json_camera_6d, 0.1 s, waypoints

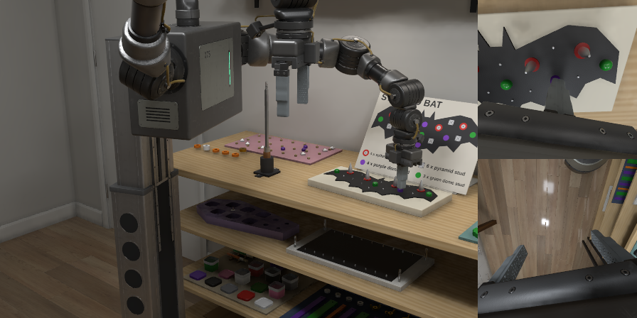R 101 -104 1113, 2 96 29, 38 -28 88, 110. L 503 78 1847, 2 96 29, 49 25 -84, 0. Base. Camera 679, -2 -96 -29
{"right": {"position": [0.101, -0.104, 1.113], "rotation": [-0.924, -0.094, 0.370, 0.382, -0.278, 0.882], "gripper": 0.110}, "left": {"position": [0.503, 0.078, 1.847], "rotation": [0.872, -0.158, 0.463, 0.489, 0.247, -0.836], "gripper": 0.000}, "base": [0.000, 0.000, 0.000]}

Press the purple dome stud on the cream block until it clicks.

{"right": {"position": [0.102, -0.104, 1.113], "rotation": [-0.924, -0.094, 0.370, 0.382, -0.278, 0.882], "gripper": 0.110}, "left": {"position": [0.503, 0.084, 1.848], "rotation": [0.877, -0.156, 0.455, 0.481, 0.251, -0.840], "gripper": 0.000}, "base": [0.000, 0.000, -0.001]}
